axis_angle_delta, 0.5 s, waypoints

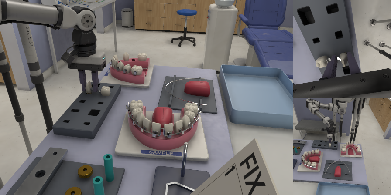R 591 38 50, 0 0 -100, -93 -36 0, 28. Base. Camera 1114 -470 414, -44 75 -49, 86 51 1

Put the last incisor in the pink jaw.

position: -0.1 0.7 7.7; rotation: -0.01 0.00 1.00 25.8; gripper: 2.1
